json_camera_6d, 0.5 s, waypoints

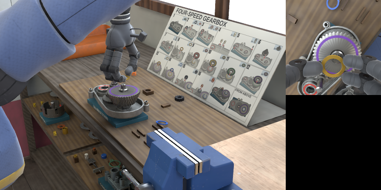R -61 -55 1244, 3 91 41, -52 37 -77, 30, tips 0 -28 159, 15 24 160, -15 25 160. Base. Camera 597, -2 -92 -40
{"arm": {"position": [-0.061, -0.055, 1.244], "rotation": [0.853, 0.189, -0.486, -0.520, 0.369, -0.770], "gripper": 0.030, "thumb": [0.000, -0.028, 0.159], "index": [0.015, 0.024, 0.160], "middle": [-0.015, 0.025, 0.160]}, "base": [0.000, 0.000, 0.000]}

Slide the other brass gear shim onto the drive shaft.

{"arm": {"position": [-0.063, -0.041, 1.242], "rotation": [0.853, 0.187, -0.487, -0.521, 0.354, -0.777], "gripper": 0.015, "thumb": [0.000, -0.022, 0.156], "index": [0.015, 0.019, 0.158], "middle": [-0.015, 0.020, 0.158]}, "base": [0.000, 0.000, 0.000]}
